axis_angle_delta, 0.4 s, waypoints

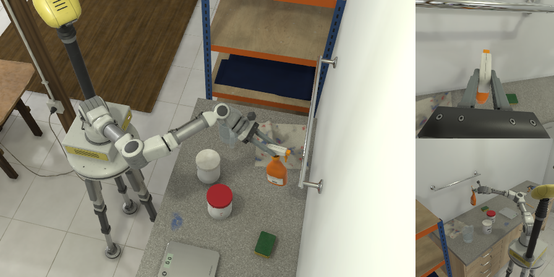R 775 -58 392, 87 -20 -44, -23 -97 -2, 24. Camera 799 -989 1739, -17 56 -81, 97 25 -3

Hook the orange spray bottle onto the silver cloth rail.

position: 0.4 -1.5 8.9; rotation: -0.09 -0.16 0.98 12.0; gripper: 0.1
